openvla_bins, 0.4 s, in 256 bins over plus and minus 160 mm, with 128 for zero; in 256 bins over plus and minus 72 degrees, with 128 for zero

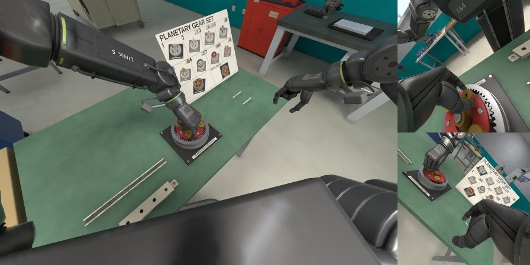R 267 -85 412, 0 54 84, -74 -57 36, 25, tips 12 13 105, 12 66 106, 5 36 62, -9 33 55, -18 33 50. L -33 3 472, 1 54 84, -82 -48 32, 12, tips 15 -20 105, 14 -53 105, 6 -38 53, -9 -35 47, -18 -35 43. Base. Head -13 57. Camera 482, 0 -54 -84

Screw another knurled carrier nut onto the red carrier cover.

128 128 128 128 128 128 80 128 128 128 128 128 128 128 128 128 128 128 128 128 128 128 128 128 129 129 91 72 49 129 143 131 127 115 132 128 128 129 129 129 128 128 129 128 128 128 128 128 128
